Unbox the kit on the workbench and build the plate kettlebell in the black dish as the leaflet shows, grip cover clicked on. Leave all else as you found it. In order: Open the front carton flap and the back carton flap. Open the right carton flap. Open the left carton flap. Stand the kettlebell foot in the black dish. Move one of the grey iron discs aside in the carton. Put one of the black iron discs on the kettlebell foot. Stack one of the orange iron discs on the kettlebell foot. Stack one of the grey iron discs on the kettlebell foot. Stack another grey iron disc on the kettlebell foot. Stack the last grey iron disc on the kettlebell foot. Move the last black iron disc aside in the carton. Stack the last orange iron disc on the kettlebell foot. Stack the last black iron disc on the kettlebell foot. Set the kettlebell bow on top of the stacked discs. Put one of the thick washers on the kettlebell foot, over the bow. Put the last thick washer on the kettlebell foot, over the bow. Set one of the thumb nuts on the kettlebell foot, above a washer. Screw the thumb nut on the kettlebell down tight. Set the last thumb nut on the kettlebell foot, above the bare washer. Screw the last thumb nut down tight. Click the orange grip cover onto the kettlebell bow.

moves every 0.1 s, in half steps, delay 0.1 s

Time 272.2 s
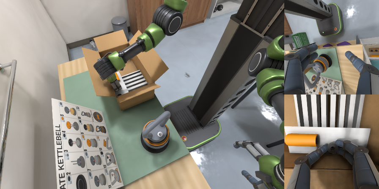C557 R455660374514599507551499414018t500483644i512518646m488518646e524582402 L578628268497590543506543410070t500544645i512457647m488457647e608591339

R502478500
R504462500
R510446501500498500500
R523424494500494502500
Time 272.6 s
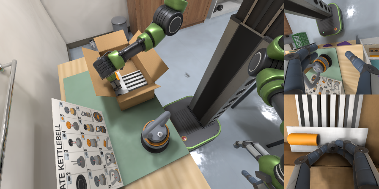C557 R455657373514599507551499414018t500483644i512518646m488518646e525582403 L578628268497590543506543410070t500544645i512457647m488457647e608591339

R536408485498486502500
R547412470496474504500
R556424459494464503500
R561440450493456505500
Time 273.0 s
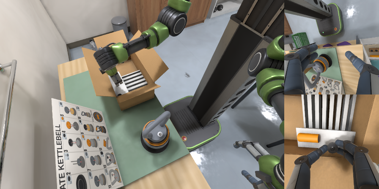C557 R459644371512599507556499417018t500483644i512518646m488518646e531585405 L578628268497590543506543410070t500544645i512457647m488457647e608591339

R561446448493452505500
R562450446493452507500
R560452446491452507500
R560454446491452505500
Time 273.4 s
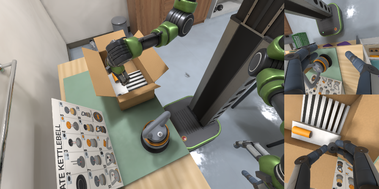C557 R469634363507600506576499435018t500483644i512518646m488518646e540588408 L578628268497590543506543410070t500544645i512457647m488457647e608591339

R560454444491452505500
R562458438493452505500
R563462432495452506500
R566468424498450504500
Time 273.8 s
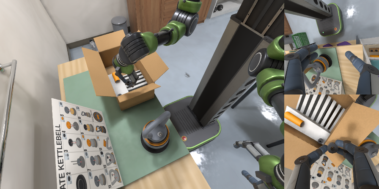C557 R478627353502600503591500457018t500483644i512518646m488518646e546589410 L578628268497590543506543410070t500544645i512457647m488457647e608591339

R567472416500450502500
R567480406502450502500
R568486400504452502500
R569490394506452503500
